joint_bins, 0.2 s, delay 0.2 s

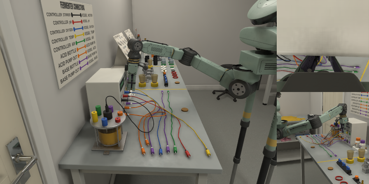R joints 46 109 -80 73 102 -98 29, 833 -66 143, 13 1 -99, 3 -100 0, 13. Torso joints 595. Base. Camera 691 969 528, 9 -92 -37, -100 -8 -4

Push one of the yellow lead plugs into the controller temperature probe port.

125 128 127 122 127 128 126 0 128 128 128 128
